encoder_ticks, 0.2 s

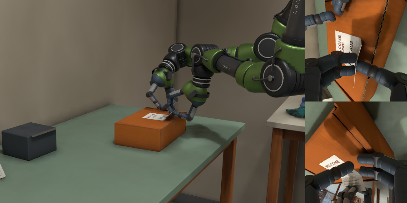R joints -1 22 65 59 -76 120, 594 -59 85, -17 42 -89, -52 -81 -28, 5, tips 0 -12 129, 12 10 131, -12 11 131. L joints -33 4 95 -3 -95 38, 527 5 90, 70 6 -71, -70 -6 -71, 0, tips 0 7 128, 12 -6 129, -12 -6 130. Torso joints 711. Base. Camera -36 1316 455, 42 -88 -22, -90 -44 3
2033,2298,2790,2723,1188,3410,5,0,-12,129,12,10,131,-12,11,131,1668,2090,3134,2015,967,2478,0,0,7,128,12,-6,129,-12,-6,130,711,0,0,2048

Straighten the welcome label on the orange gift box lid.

2034,2301,2769,2737,1191,3392,7,0,-12,130,12,13,133,-12,11,131,1669,2091,3133,2015,966,2477,0,0,1,124,12,-2,127,-12,-1,127,710,0,0,2048
